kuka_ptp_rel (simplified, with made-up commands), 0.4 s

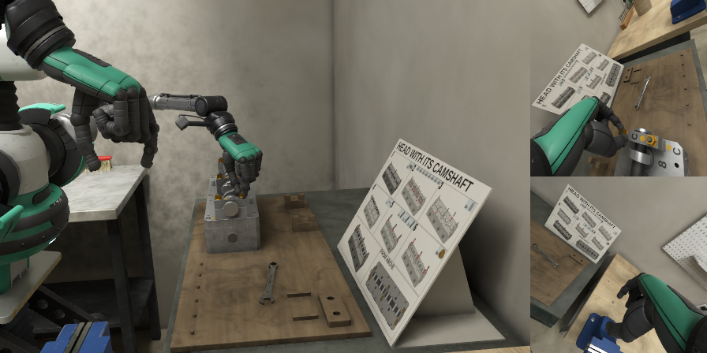R joints 111 88 -47 121 -81 106 -147, 347 -347 1215, 0 0 -100, 100 1 0, 30, tips 15 16 125, 15 78 126, 6 44 74, -10 40 66, -22 39 59. L joints 129 68 -114 115 107 -50 -8, 491 176 1012, 4 -3 -100, -63 77 -5, 1, tips 16 -35 124, 16 -58 125, 7 -44 64, -10 -41 57, -22 -41 52. Torso joints 223. Base. Camera 492 -945 1341, 5 97 -26, 100 -6 -5

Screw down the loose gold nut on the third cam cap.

R: PTP_REL {A1 0.14, A2 -0.08, A3 0.14, A4 -0.12, A5 0.06, A6 0.20, A7 -0.02}
R: GRIP(30.4)
L: PTP_REL {A1 -17.72, A2 -12.38, A3 17.90, A4 -23.14, A5 21.21, A6 -28.09, A7 -53.12}
L: GRIP(0.0)
L: SET_middle({middle_x 0.0, middle_y -1.0, middle_z -0.7})
L: SET_ring({ring_x -0.4, ring_y -1.7, ring_z -1.0})
SET_torso({t1 -0.9})
